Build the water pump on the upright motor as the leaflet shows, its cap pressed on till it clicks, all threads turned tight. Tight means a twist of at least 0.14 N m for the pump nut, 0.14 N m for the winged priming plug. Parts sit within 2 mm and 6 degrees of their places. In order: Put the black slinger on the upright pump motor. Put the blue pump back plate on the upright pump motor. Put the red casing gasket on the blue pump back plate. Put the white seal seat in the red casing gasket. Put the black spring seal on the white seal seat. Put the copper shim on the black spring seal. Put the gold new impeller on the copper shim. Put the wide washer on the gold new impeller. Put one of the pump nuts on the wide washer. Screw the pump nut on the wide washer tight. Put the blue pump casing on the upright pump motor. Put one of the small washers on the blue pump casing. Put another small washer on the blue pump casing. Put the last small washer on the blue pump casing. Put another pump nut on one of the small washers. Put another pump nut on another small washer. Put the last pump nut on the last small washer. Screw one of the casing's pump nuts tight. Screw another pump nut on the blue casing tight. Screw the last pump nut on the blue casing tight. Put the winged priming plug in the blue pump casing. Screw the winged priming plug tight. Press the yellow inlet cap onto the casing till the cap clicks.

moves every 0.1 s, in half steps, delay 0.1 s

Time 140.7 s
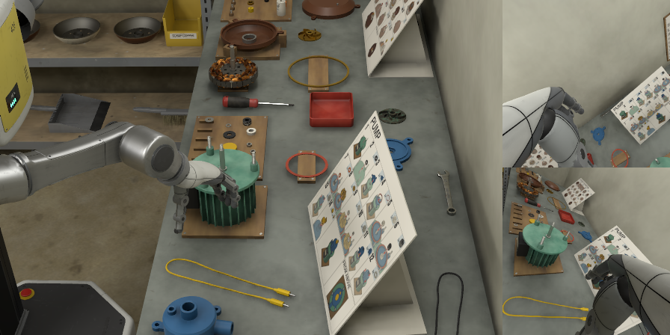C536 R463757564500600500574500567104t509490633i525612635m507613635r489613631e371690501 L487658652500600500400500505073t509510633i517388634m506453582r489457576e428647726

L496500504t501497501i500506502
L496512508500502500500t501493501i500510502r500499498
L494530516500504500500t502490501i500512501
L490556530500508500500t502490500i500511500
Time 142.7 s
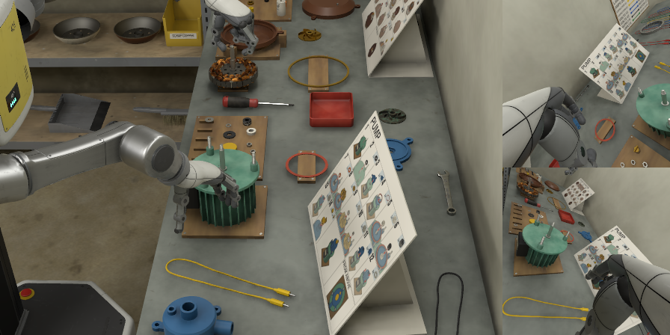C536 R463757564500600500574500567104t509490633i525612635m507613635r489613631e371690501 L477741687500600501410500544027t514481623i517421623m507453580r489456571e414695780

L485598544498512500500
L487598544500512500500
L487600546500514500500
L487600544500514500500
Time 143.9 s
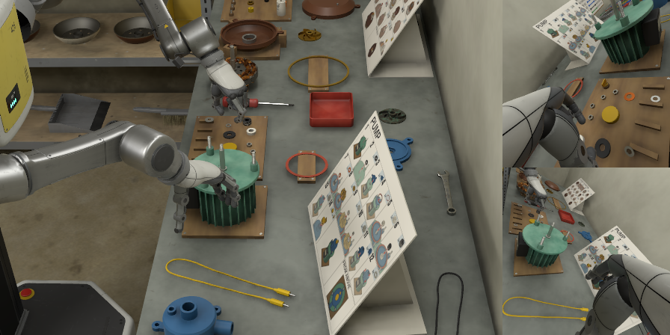C536 R463757564500600500574500567104t509490633i525612635m507613635r489613631e371691501 L469802713500600500427500568025t515478623i517420624m507453581r489456572e397718792

L496506504500502500500
hold
L500498500500500500500
hold
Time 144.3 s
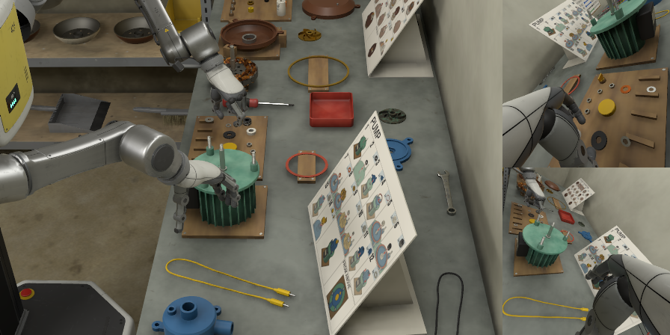C536 R463757564500600500574500567104t509490633i525612635m507613635r489613631e371691501 L469803714500600500427500569025t515478623i517420624m507453581r489456572e397718792

L498510498
L498522496
L500532496
L500536498
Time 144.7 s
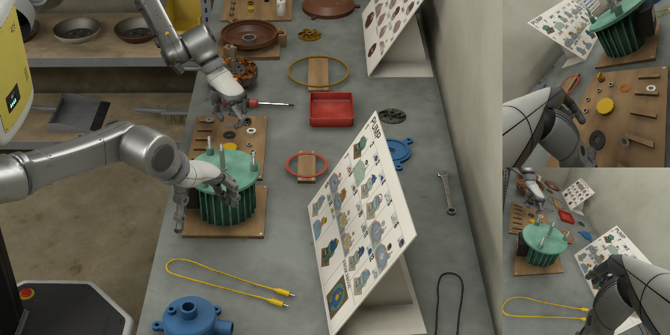C536 R463757564500600500574500567104t509490633i525612635m507613635r489613631e371691501 L469806713500600500427500569025t515478623i517420624m507453581r489456572e397722791

L498532498
L498524500
L498514500
hold
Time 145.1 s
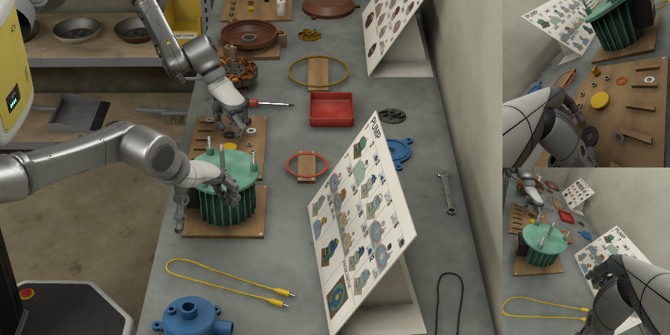C536 R463757564500600500574500567104t509490633i525612635m507613635r489613631e371691501 L470812713500600500427500569025t515478623i517421623m507453581r489456572e397726790

Lt500498499i500501500
Lt501495499i501505500
Lt501495500
Lt501496500
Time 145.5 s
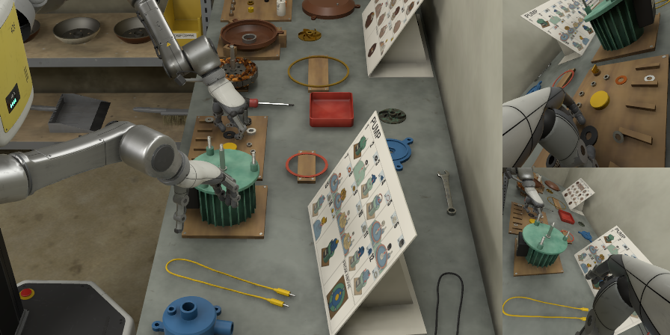C536 R463757564500600500574500567104t509490633i525612635m507613635r489613631e371691501 L470813713500600500427500569019t516474622i518424623m507453581r489456572e397726790

Lt501496500i500504500
Lt501496500i500504500
Lt501496500i500504500
Lt500496501i500504501
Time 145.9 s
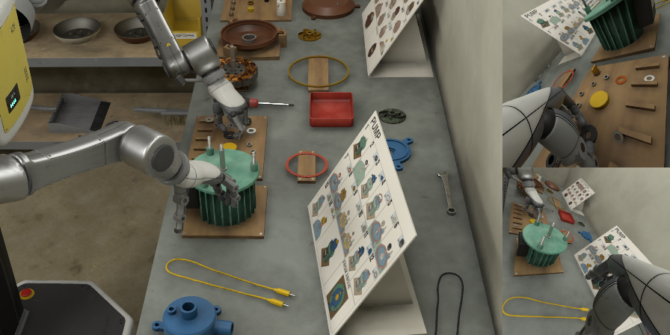C536 R463757564500600500574500567104t509490633i525612635m507613635r489613631e371691501 L470813713500600500427500569014t516470622i518427623m507453580r489456572e397726790

Lt500499500i500501500
Lt500497499i500503499m500500498r500500498
Lt500496498i501504498m500500496r500500497
Lt500495499i501505499r500500497
Lt500495499m500500497r500500497
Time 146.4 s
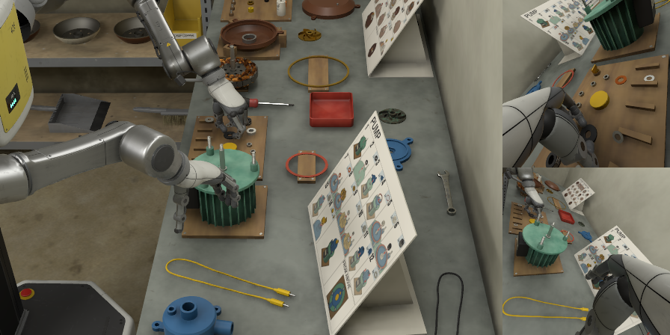C536 R463757564500600500574500567104t509490633i525612635m507613635r489613631e371691501 L470813713500600500427500569013t516470622i518428623m507453577r489456569e397726790

Lt500495499m500500497r500500497
Lt500495499m500500497r500500497
Lt500495499m500500497r500500497
L498494500t500495499m500500497r500499497
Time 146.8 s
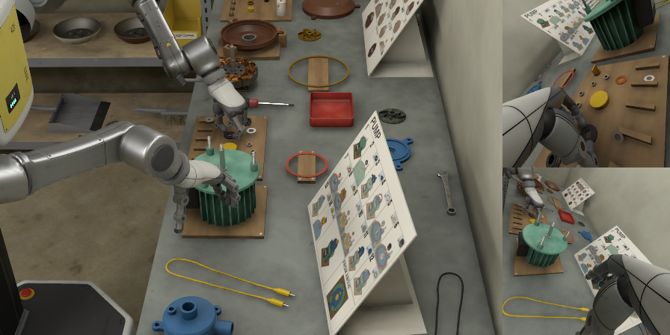C536 R463757564500600500574500567104t509490633i525612635m507613635r489613631e371691501 L470813713500600500427500569013t516470622i518428623m507453573r489456565e397726790

L498488500
L498480500m500499497r500499498
L498476500
L498470500
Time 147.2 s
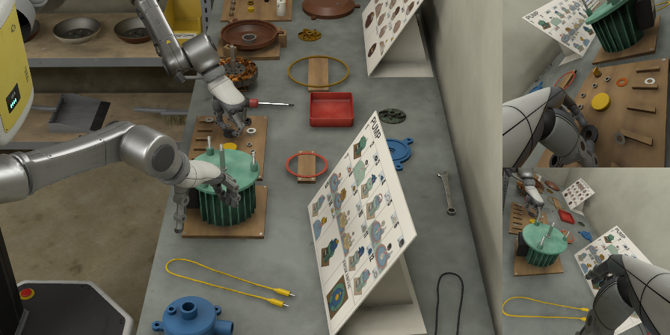C536 R463757564500600500574500567104t509490633i525612635m507613635r489613631e371691501 L470809713500600500427500569013t516469622i518428624m507452570r489455562e397724791

L498462498
L498452480500498500500
L497444460500496500500e520482490
L497436440500496500500e532484481
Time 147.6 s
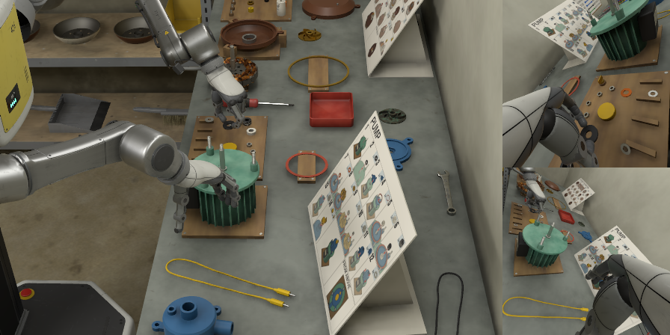C536 R463757564500600500574500567104t509490633i525612635m507613635r489613631e371691501 L469800709500600500426500567013t516469622i518428624m507452570r489455562e398720791

L499426426500496500500
L499422420500494500500
L499418418500494500500
L499420418500494500500
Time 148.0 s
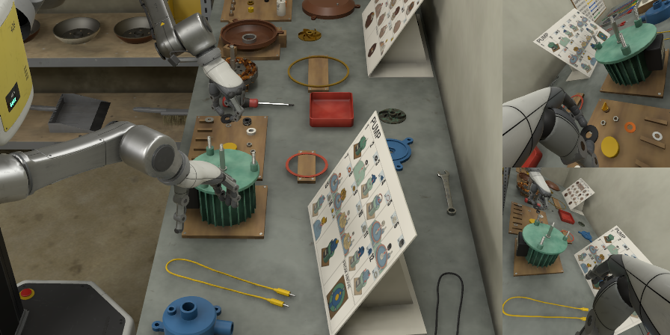C536 R463757564500600500574500567104t509490633i525612635m507613635r489613631e371690501 L470784693500600500424500564013t516469622i518428624m507452570r489455562e407717785

L499420418500494500500
L497420418500494500500
L497422418500494500500e563472441
L499434410500494500500
